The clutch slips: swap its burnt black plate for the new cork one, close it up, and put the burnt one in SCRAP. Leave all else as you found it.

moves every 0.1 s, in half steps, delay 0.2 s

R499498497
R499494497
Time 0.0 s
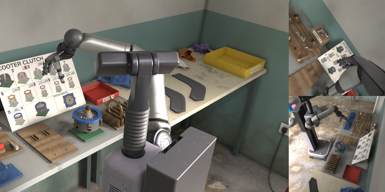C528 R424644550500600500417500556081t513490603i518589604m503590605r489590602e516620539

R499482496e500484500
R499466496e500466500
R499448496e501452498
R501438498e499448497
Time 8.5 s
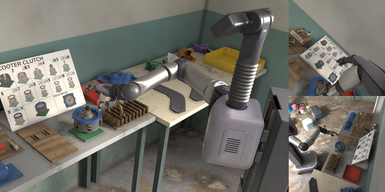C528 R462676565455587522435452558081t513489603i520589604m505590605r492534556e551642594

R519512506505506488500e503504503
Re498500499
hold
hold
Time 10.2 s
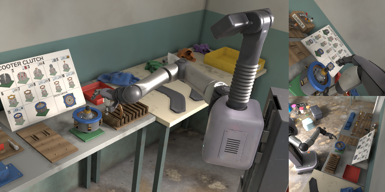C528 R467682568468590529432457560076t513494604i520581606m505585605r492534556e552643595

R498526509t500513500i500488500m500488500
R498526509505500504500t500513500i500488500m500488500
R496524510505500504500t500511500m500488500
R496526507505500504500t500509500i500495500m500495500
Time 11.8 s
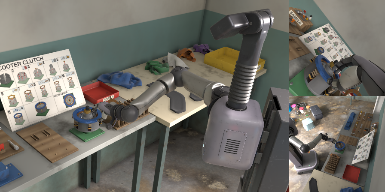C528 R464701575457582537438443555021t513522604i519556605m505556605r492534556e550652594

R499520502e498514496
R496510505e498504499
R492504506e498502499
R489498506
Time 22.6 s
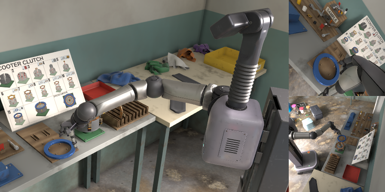C528 R440706535500600500425500566060t513490603i513588604m505537563r492534555e522650560

R547460528496542499500t500513500i500491499
R564446540494560498500t500510500i500492499
R571446546494572498500t500512500i500490500e515482534
R571454546491576498500t500513500i500487500
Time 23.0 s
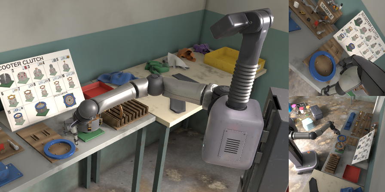C528 R444703538500600499434501575042t513501605i513575606m505537563r492534555e523648562

R565472544489576498500t500511500i500488500
R559482541487576499500t500509500
R555490540486576501500t500508500i500495500
R555492540485576502500t500504499i500493499
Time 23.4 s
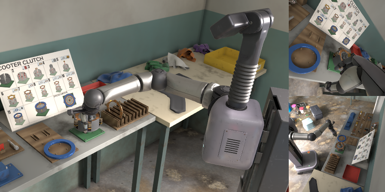C528 R456695546499600493473507596022t513515605i513562605m505537563r492534555e526645569

R555494540485576502500t502524492i504474490m500500498r500501499
R555494540485574502500t501507498i501493498m500500499r500501500
R554494539485574502500t503525490i504479490m500500498r500500499
R551494539485574502500t499491503i498514505m500500501r500500501
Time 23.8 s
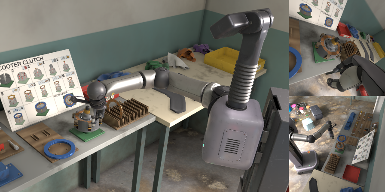C528 R465694554493599485520516597006t513525603i513550604m505537562r492534555e530646575

R543498543485574508500
R531502546484572515500r500500501
R520506550485570524500
R515510550486570528500
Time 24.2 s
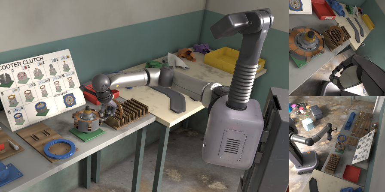C528 R474693561482597481560526576002t513529603i514550604m505537562r492534555e535648582

R511512552488570529500
R509512550489570530500t500499500
R506512551488568532500
R506512548488568532500
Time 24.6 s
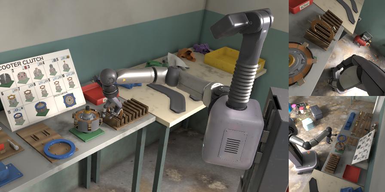C528 R476695571459590485580543541010t513524604i513556606m505537562r492534555e544650590

R503518540491560529500
R496524529493552526500e534458522
R487532512497538521500
R483536501500528518500
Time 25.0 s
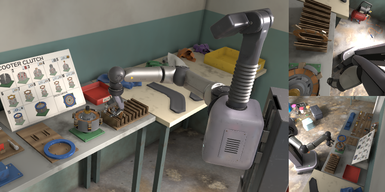C528 R476698581438579503579562500010t513523604i513556606m505537562r492534555e555650597

R485536492499518513500
R488526492501510508500
R492514493
R497504495500502503500
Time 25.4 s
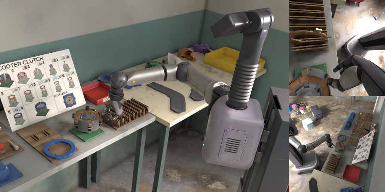C528 R473703582432572512571569487010t513523604i513556606m505537562r492534555e555647597

hold
R501498498
hold
hold
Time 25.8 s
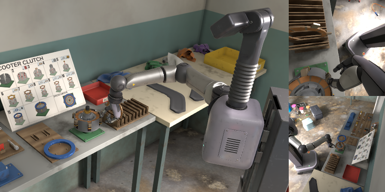C528 R472705581431571514569571486010t513523604i513556606m505537562r492534555e555648596

hold
R490500499
R480502498
R476502500
R479500500502500501500
R489496501504500511500
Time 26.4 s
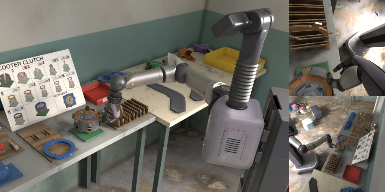C528 R471706581431571514569571486010t513523604i513556606m505537562r492534555e554648596

R498494499506500524500
R504494498508500533500
R505496497508500536500i500497499
R505498497507500541500i500496499
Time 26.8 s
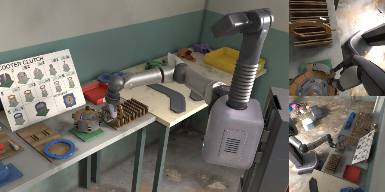C528 R468705582425564516563577487012t513523604i513558606m505537562r492534555e556648597

R507498495509500545500i500495499
R507498495509500548500i501494499
R505496497509500548500i501493498
R503500497510500546500i501492498
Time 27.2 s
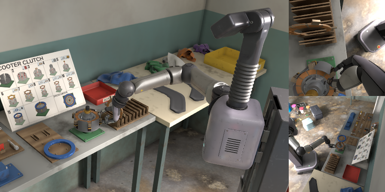C528 R469705582413546518545589491013t513523604i512560606m505537562r492534555e562649600

R503500497512500547500i501492498
R503502497512500547500
R503502497510498549500i500495500
R501504498509498548500
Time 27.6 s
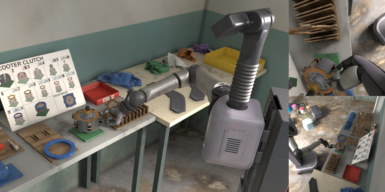C528 R470704581403514521514599498010t513523604i513554604m505537562r492534555e571652602

R501504498509500545500i500498501
R500502497509500545500i500499500
R498502499510500543500i500500501
R497500497508500539500i500501500
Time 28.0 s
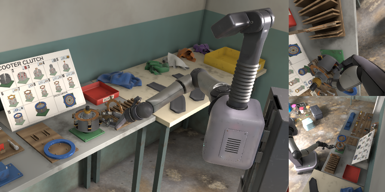C528 R471704581403489520489599502009t513523604i513552605m505537562r492534555e574655602

R497500497508500533500
R497498497506500529500i500502500e498528493
R496498499505500528500
R496498499508500533500i499502500
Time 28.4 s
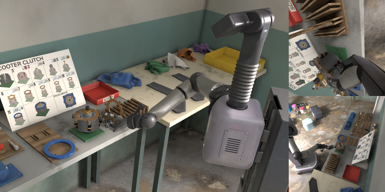C528 R472704581408466519467594507009t513523604i513553605m505537562r492534555e574660602

R494498500509502535500
R493498499504502517500
R492494501498500493500i499502501
R493492502494500476500i499503501
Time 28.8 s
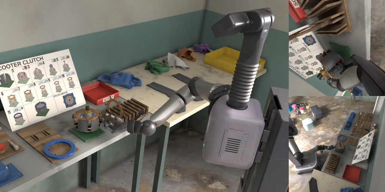C528 R472704581416449517450586510010t513523604i513554605m505537562r492534555e573665600

R493490502495500469500
R492492501493500465500
R489492501492500464500i500499500
R489492501493500462500
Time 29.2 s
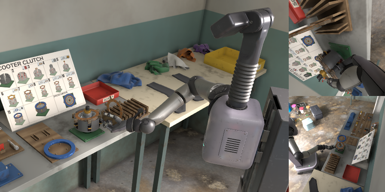C528 R471703581410459518460591508012t513523604i512557606m505537562r492534555e573661601

R487492499493500462500
R482492503492500461500i500498499
R477494501490500460500
R473494503492500461500
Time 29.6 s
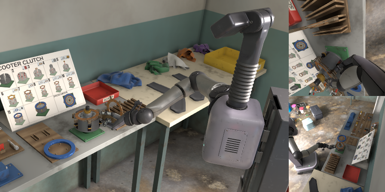C528 R469703582404479520480598505012t513523604i512557606m505537562r492534555e573658602

R475496502494500468500
R479498503496500478500i500499500
R486500501498500487500
R492500501
